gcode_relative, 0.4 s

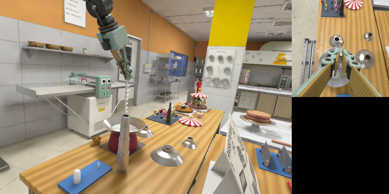R 659 503 1281, 23 48 -85, 90 -43 0, 8. Camera 954 -295 1344, -22 95 -20, 97 24 9

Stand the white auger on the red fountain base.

G91 G1 X-0.4 Y1.5 Z-12.0 A-0.3 B0.2 C0.0 S0.0
